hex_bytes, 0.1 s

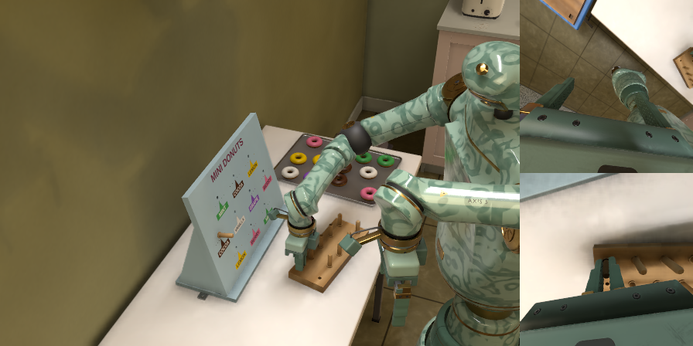R 64 1233 1250, 0 100 0, 38 0 92, 11. L 198 845 781, 0 100 0, -1 0 100, 110. Base. Camera 1279, -2 60 80, 100 4 0

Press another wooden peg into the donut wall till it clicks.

8457E672A801893804FFF800800800800800800000800800800
